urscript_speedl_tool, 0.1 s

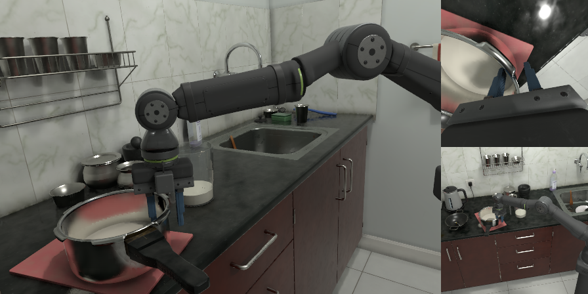R -131 307 568, -4 100 -1, 97 4 25, 40. Camera 528, -2 28 96, 100 8 0

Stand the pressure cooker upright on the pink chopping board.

speedl(in_tool([-0.005, 0.001, -0.185, 0.00, 0.00, 0.00]), a=5)
rq_move(70)
